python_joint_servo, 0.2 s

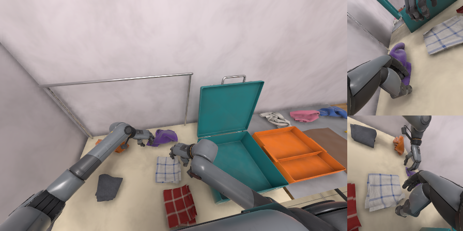R joints -9 37 -38 137 16 -68 11, 383 -88 92, 0 0 -100, 76 65 0, 55, tips 17 10 124, 27 80 125, 6 84 125, -16 84 121. L joints 27 34 -39 89 70 -61 -46, 552 86 23, 1 -4 -100, -22 98 -4, 27, tips 16 -25 123, 26 -69 124, 6 -69 124, -15 -69 121. Torso joints 724. Base. Head -10 45. Camera 130 -15 681, 70 -12 -71, -17 -98 0
right.servo_j([-0.158, 0.643, -0.671, 2.386, 0.281, -1.178, 0.188])
right.gripper.move(0.055)
right.move_thumb(0.017, 0.010, 0.124)
right.move_index(0.027, 0.080, 0.125)
right.move_middle(0.006, 0.084, 0.125)
right.move_ring(-0.016, 0.084, 0.121)
left.servo_j([0.479, 0.586, -0.672, 1.557, 1.225, -1.061, -0.800])
left.gripper.move(0.027)
left.move_thumb(0.016, -0.025, 0.123)
left.move_index(0.026, -0.069, 0.124)
left.move_middle(0.006, -0.069, 0.124)
left.move_ring(-0.015, -0.069, 0.121)
torso.move(0.724)
base.move(0.000, 0.000, 0.000)
head.move(-0.174, 0.786)

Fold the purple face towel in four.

right.servo_j([-0.159, 0.611, -0.656, 2.373, 0.229, -1.202, 0.250])
right.gripper.move(0.049)
right.move_thumb(0.017, 0.013, 0.124)
right.move_index(0.027, 0.077, 0.125)
right.move_middle(0.006, 0.079, 0.125)
right.move_ring(-0.016, 0.079, 0.121)
left.servo_j([0.476, 0.582, -0.676, 1.549, 1.222, -1.053, -0.806])
left.move_index(0.025, -0.069, 0.124)
left.move_ring(-0.014, -0.069, 0.121)
